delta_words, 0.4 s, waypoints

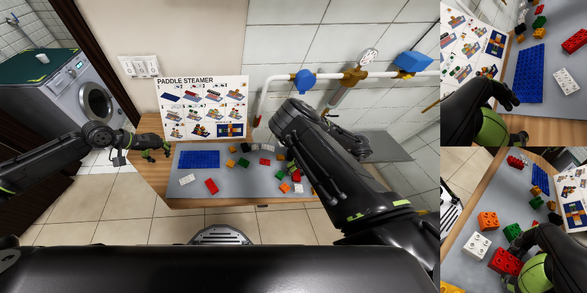R 331 580 277, 0 100 0, -99 0 17, 26, tips 15 27 124, 23 68 125, 6 68 125, -10 40 63, -21 39 56. L -245 508 316, -1 100 1, -83 0 -55, 41, tips 15 -19 124, 24 -75 125, 6 -75 125, -10 -40 66, -21 -39 59. Base. Head 0 54. Camera 609, 0 81 59, 100 0 0

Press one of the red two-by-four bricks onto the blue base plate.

R up 5 close 15t503531488i498483495m500483494r500500496l500500497 L right 0 close 1t500500500i500500500m500500499r500500500l500500500
